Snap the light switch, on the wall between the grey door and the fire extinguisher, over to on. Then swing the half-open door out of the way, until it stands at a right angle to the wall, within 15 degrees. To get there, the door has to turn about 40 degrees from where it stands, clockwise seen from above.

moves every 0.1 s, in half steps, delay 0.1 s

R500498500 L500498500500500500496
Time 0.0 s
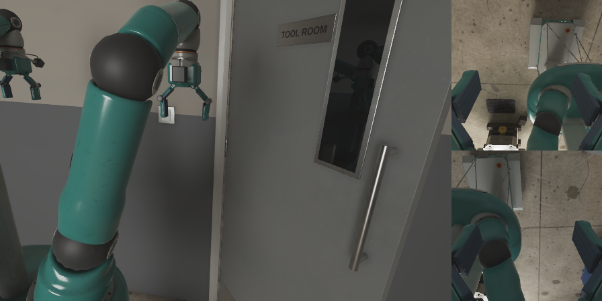C517 R473527408500600500599500486096e464498343 L328527460500600500599500486096e319501396

R507500498501502498500 L506500505503500500500
R518502493504506495494 L519504512508500499485
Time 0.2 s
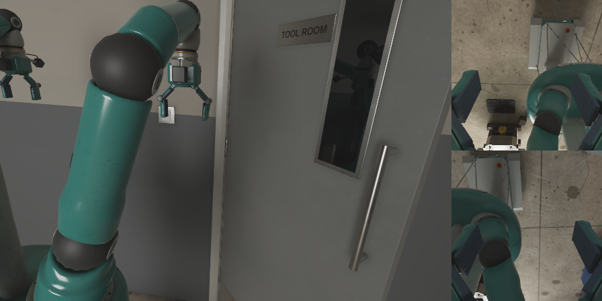C517 R473527408500600500599500486096e464498343 L328527460500600500599500486096e319501396

R537506488508514493500 L537510524517500498500
R559510482511522489494 L558514539526500495485
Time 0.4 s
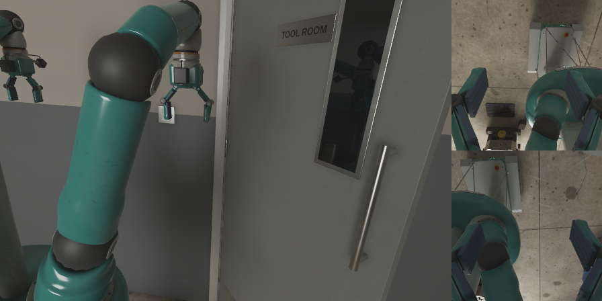C517 R476528408502600502599498483090e464498342 L330528462501600504599500486081e320501395

R574514479514526485500 L572518550534500496500
R578514477515528484495 L579520555536500495480
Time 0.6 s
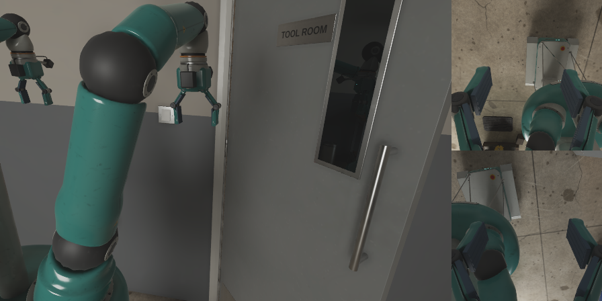C517 R483529406507600506596495474085e464498339 L337530467502599515599500486071e320500394

R580514478515528484500 L579522558538500494500
R580514478515528484495 L579522558539500492481
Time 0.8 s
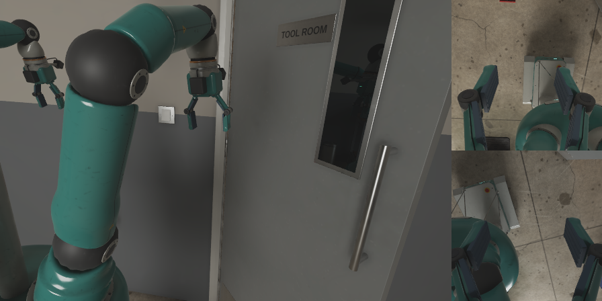C517 R492531403513599511593492463081e462499335 L346533473503596528599500486058e321499392

R581514476516530482500 L580522556539500492500
R581516476516530482496 L580520556538500494481
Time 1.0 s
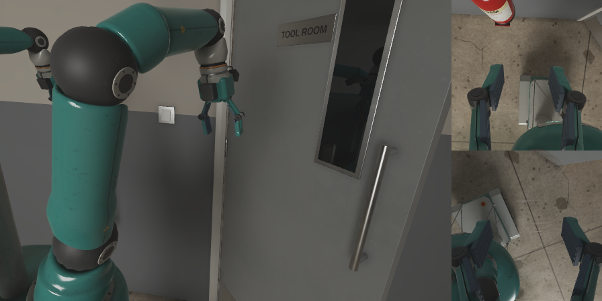C517 R501533401520597514588489453076e459498332 L354536479505591541599500487046e322499392

R581516476516530482500 L580520556539500495500
R580514478513530483495 L581522559539502495481
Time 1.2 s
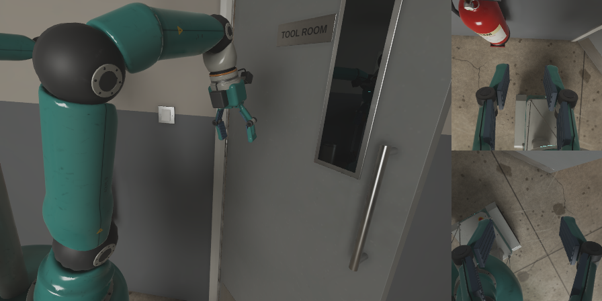C517 R509535399528594518581487443072e456498330 L363538485507585553599500487034e324498392

R580514478513528483500 L581522559539502495500
R581514476516528482495 L580520556538500494482
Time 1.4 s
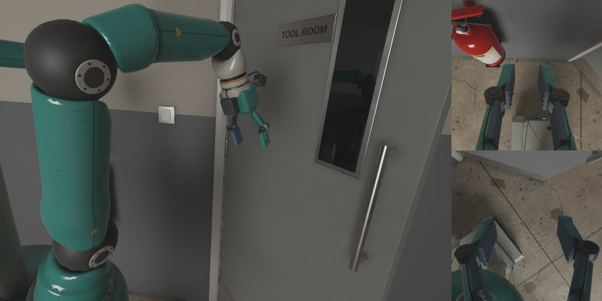C517 R518537396535592519573485434067e453497331 L371541492508576564599501486022e326499394

R581514476516530482500 L581520555539500492500
R581514476516530482500 L580520556539500492485
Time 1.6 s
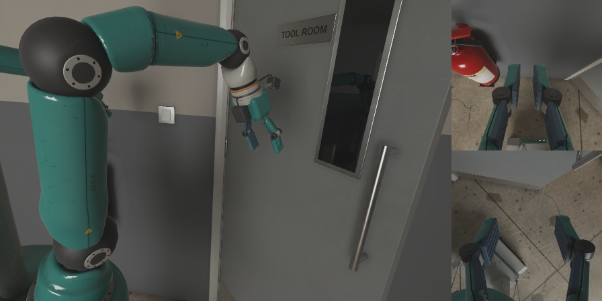C517 R527539394543588520565486425062e451496332 L380543498509567574599500487010e330499397

R583516478515530484500 L583520556539502495500
R583516478515530484500 L583520556539502495500
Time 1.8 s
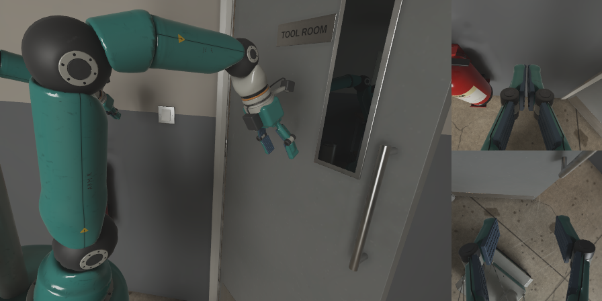C517 R536540391550584520555486418062e450496334 L388546504511555583599500487000e335501401

R581516476516528482500 L581520555538500494500
R579514475516528482497 L581518555538500494500
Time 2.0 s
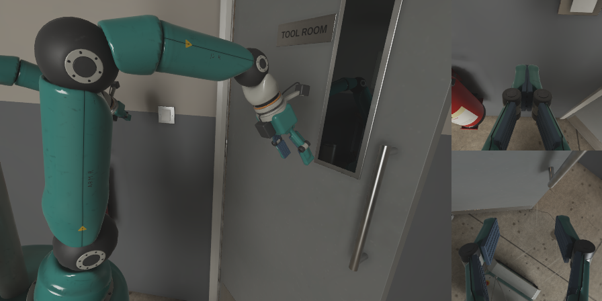C517 R545542389557580519545488412063e451495337 L397548510512544589599500486000e341503406

R581514476515530484500 L580516556540502493500
R583516478513530483500 L581518555540502493500
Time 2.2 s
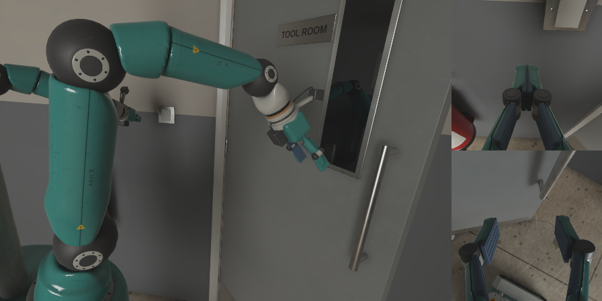C517 R553544386564575517535491407062e453495340 L406551516513531594599500487000e348508412

R576516480513528483500 L577518551538500494500
R566512480514524485500 L569514545534500496500
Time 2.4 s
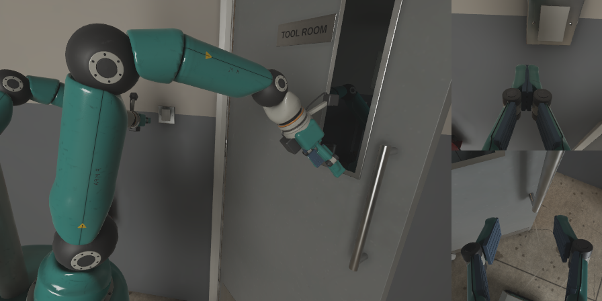C517 R562546384570570513524494403059e457496343 L414553522514517598599500486000e356514418

R551508483511520489500 L550510533526500495500
R534504488506514492500 L531504522518500496500
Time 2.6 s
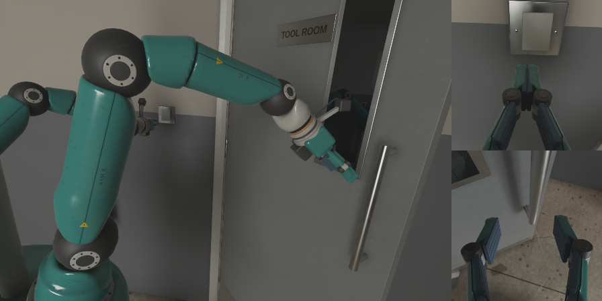C517 R568548382574567511516498401059e460497345 L421555527514507599599500486000e363521423

R518500493504506495500 L514500511511500499500
R505498496501502498500 L505498504
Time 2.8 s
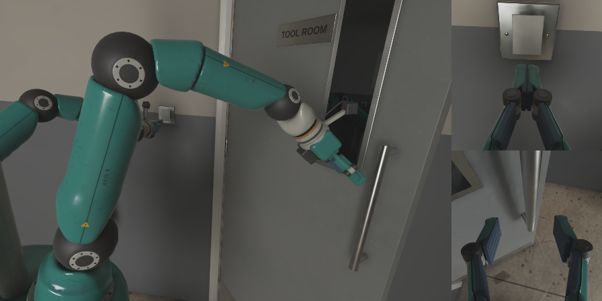C517 R572548382576565509512500401059e463497347 L424556529513501599599500487000e367526426

hold
hold
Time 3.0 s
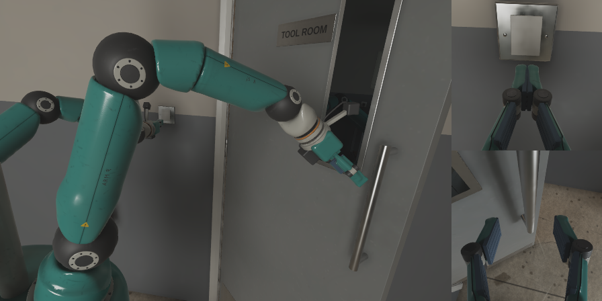C517 R572548381576564509511500401059e463497347 L424556529513500599599500487000e368527426

hold
L498496499
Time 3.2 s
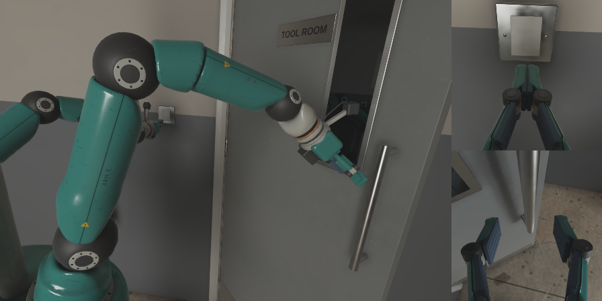C517 R572548381576564509511500401059e463497347 L424556529513500599599500487000e368527426

hold
R498496499
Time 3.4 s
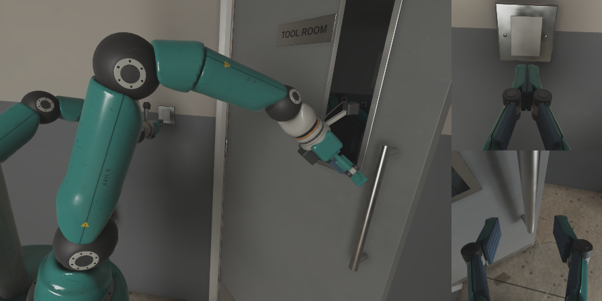C517 R572548381576564509511500401059e463497347 L424556529513500599599500487000e368527426

hold
R500496497
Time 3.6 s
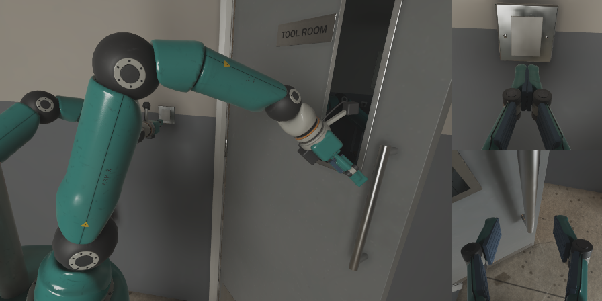C517 R572548381576564509511500401059e463497347 L424556529513500599599500487000e368527426

hold
hold
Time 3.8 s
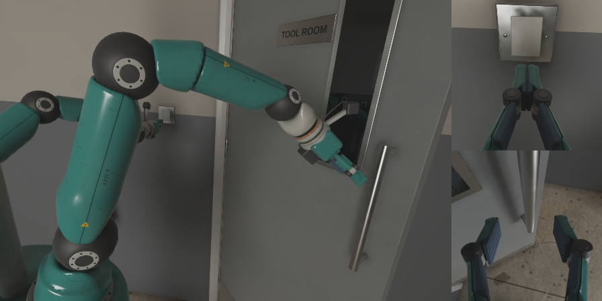C517 R572548381576564509511500401059e463497347 L424556529513500599599500487000e368527426

L503496520
L504496544
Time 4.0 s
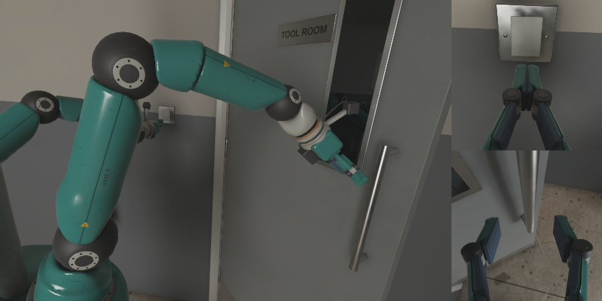C517 R572548381576564509511500401059e463497347 L424556530514500599599500486000e368527426

L505500556
L505500559
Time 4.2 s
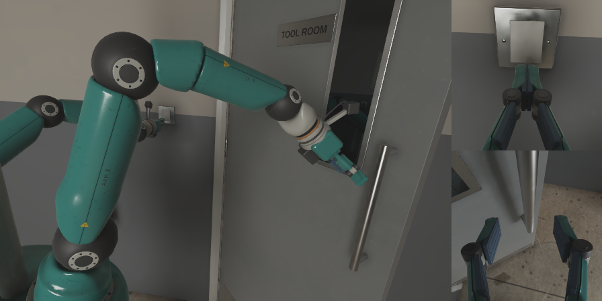C517 R572548381576564509511500401059e463497347 L424555534513500599599500487000e369530428

L505498546
L503498532
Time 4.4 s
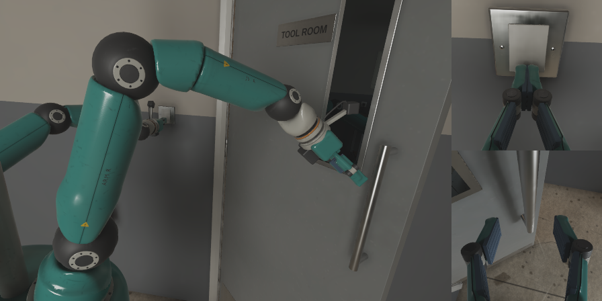C517 R572548381576564509511500401059e463497347 L425556542513500599599500487000e371536431

L504496521
L502496517
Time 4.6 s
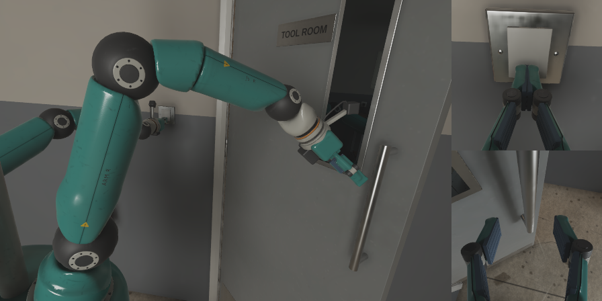C517 R572548381576564509511500401059e463497347 L425556545513500599599500487000e372540433

L503496512500502500500
hold
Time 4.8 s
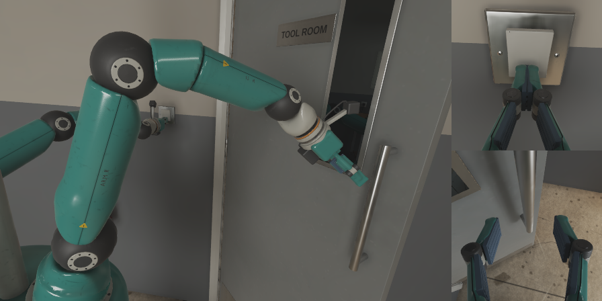C517 R571548380576564509511500401059e463497347 L425556545513500599599500487000e373542433

hold
hold
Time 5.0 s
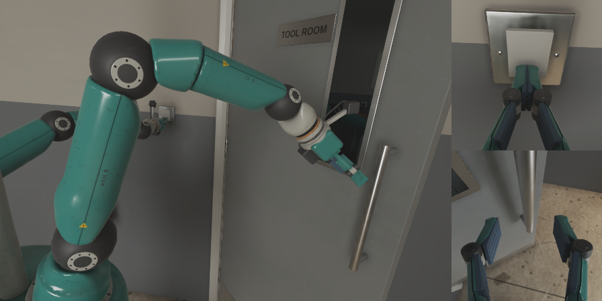C517 R572548381576564509511500401059e463497347 L425556545514500599599500486000e373542433

R518512503 L500496490
R535524504500500500497 L495496464500500500526
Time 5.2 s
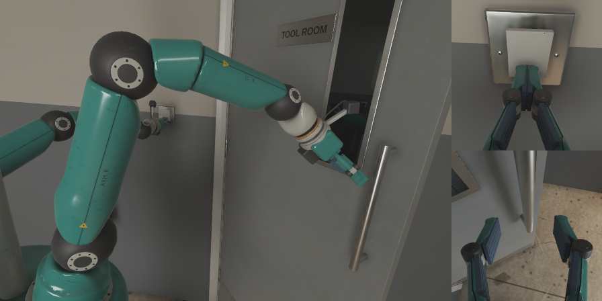C517 R572548381576564509511500401059e463497347 L425556545514500599599500486000e373542433

R554538501 L490498427
R565544497500500500492 L486494396500500500540
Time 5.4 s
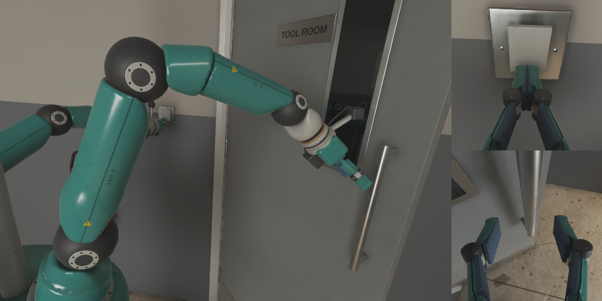C517 R575551382576565509511500401059e466498348 L425556542514500599599500486000e371537432

R564546499 L484494389500500500540
R553542503501500498490 L485498401500500500540
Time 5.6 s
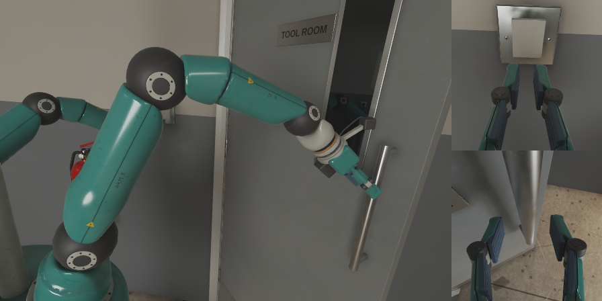C517 R584557382576565509511500401051e473501351 L423555528514500599599500486023e368528427

R538530504 L488500427500500500540
R522516501 L491498453500500500540
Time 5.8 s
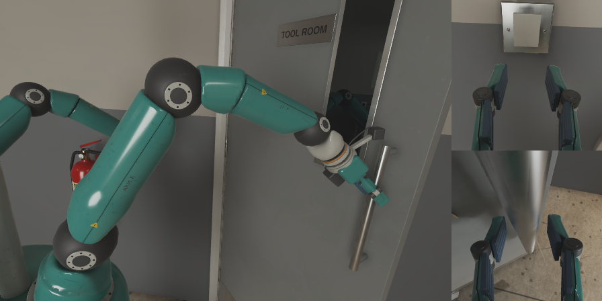C517 R589562382576565509511500401042e479504353 L422556519514500599599500486051e365521422

R510504500 L497496475500498500538
R503500500
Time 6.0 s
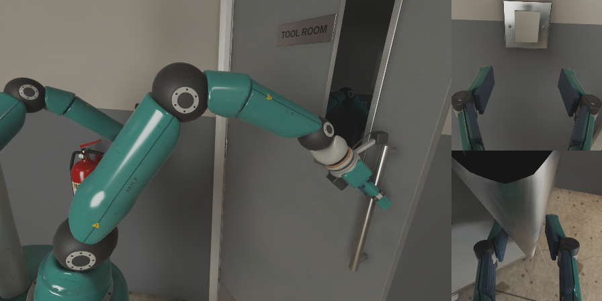C517 R591563382576564509511501401042e481506354 L421556515515500599599500485072e364519420

hold
R498498499500500500460
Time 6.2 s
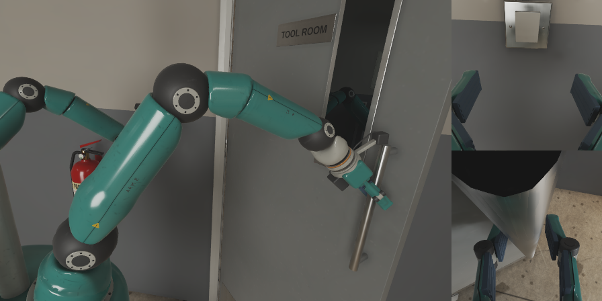C517 R591563382576564509511501401042e482506354 L421555514514500599599500486096e364518420

R498498499500500500460 L498498499
R498498499500500500460
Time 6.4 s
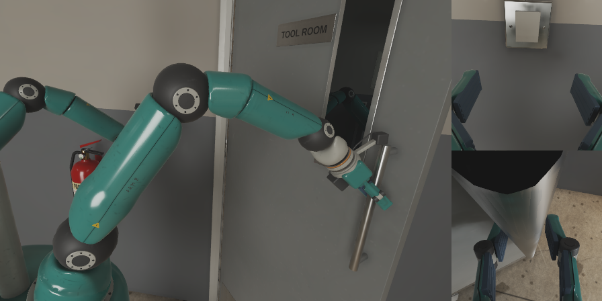C517 R591563382576564509511501401042e482506354 L421556514514500599599500486096e364518420

hold
hold
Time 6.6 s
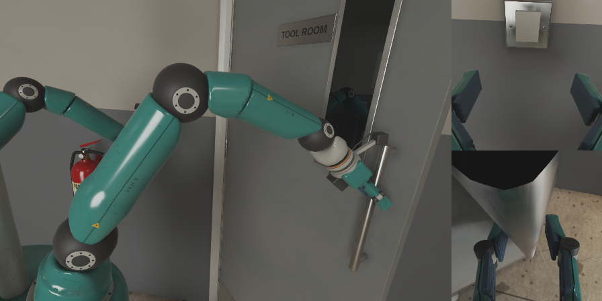C517 R591563382576564509511501401042e482506354 L421556514513500599599500487096e364518420

R501496498500500500460
hold
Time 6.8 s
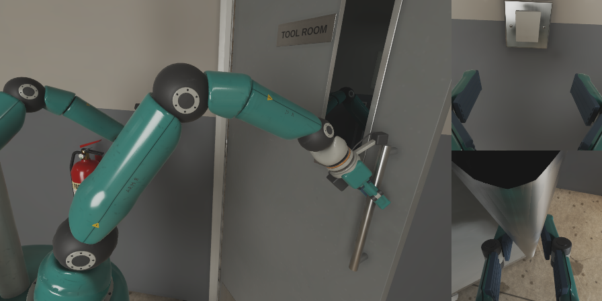C517 R591563382576564509511500401024e482506354 L421556514513500599599500487096e364518420

hold
hold
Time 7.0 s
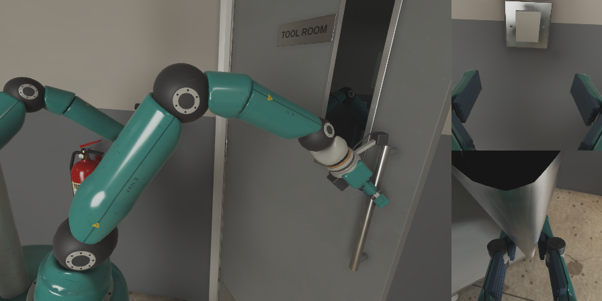C517 R591563382576564509511500401021e482506354 L421556514513500599599500487096e364518420

hold
hold
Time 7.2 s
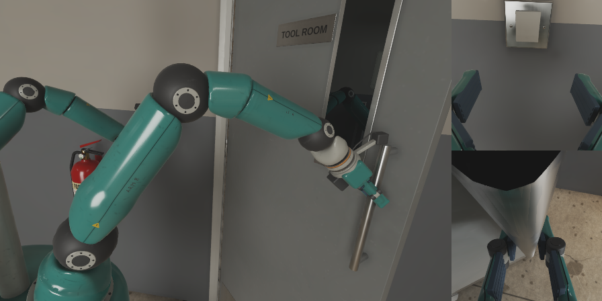C517 R591563382576564509511500401021e482506354 L421556514513500599599500487096e364518420

hold
hold
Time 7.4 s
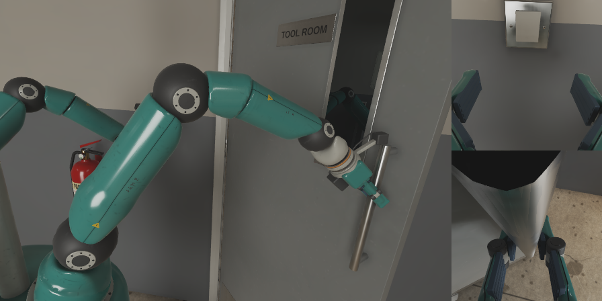C517 R591563382576564509511500401021e482506354 L421556514513500599599500487096e364518420

hold
L500494497
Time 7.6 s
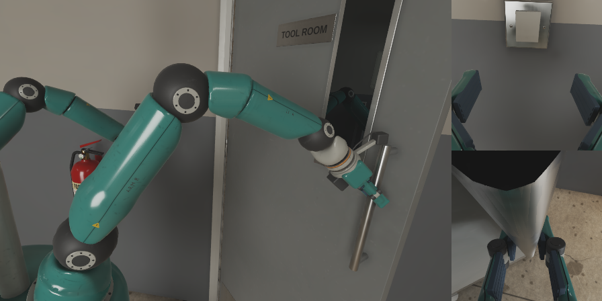C517 R591563382576564509511500401021e482506354 L421556514513500599599500487096e364518420

hold
hold
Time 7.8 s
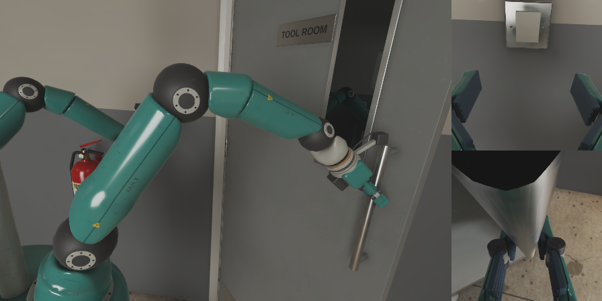C517 R591563382576564509511500401021e482506354 L421555514513500599599500487096e364518419

hold
R492498494
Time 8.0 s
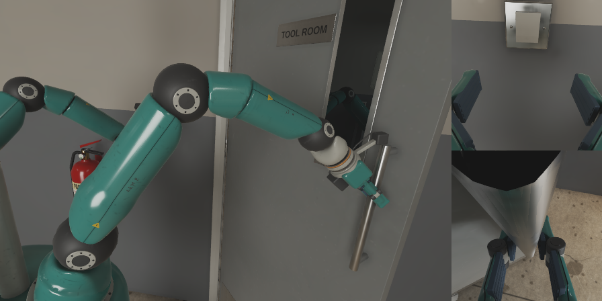C517 R591563382576564509511500401021e482506354 L421555514513500599599500487096e364518419

R481496488500504500500
R461496478500510500500
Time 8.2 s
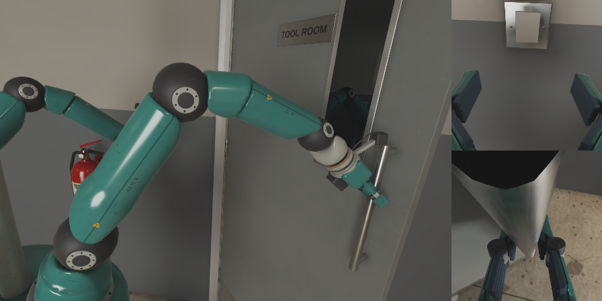C517 R591563382576564509511500401021e481506354 L421555514513500599599500487096e364518419

R445496470500516500500
R425498463499520502500
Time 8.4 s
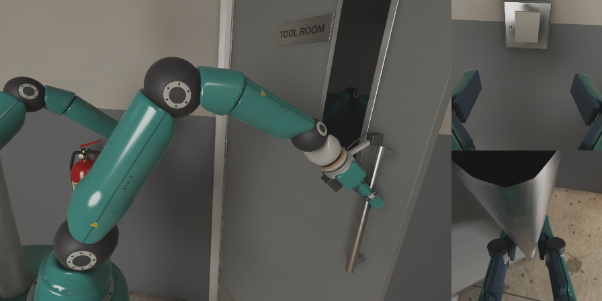C517 R586563380577564506507500400021e478504353 L421555514513500599599500487096e364518419

R412498460499524502500
R402498460500528500500
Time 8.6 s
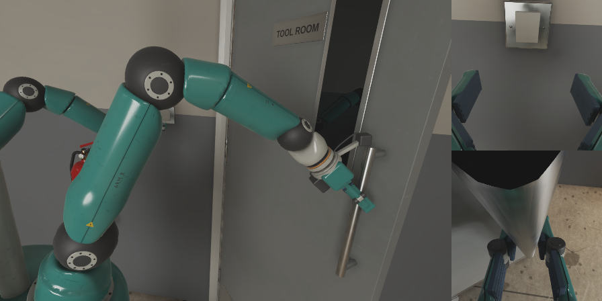C517 R578563375577564500499500400021e472501351 L421555514513500599599500487096e364518419

R400498463500528500500
R400498466502528501500
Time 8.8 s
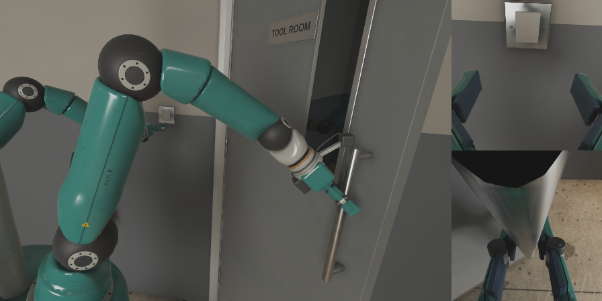C517 R567563371577564491489500401021e465498348 L421555514513500599599500487096e364518419

R399498470502528501500
R397498474502528501500
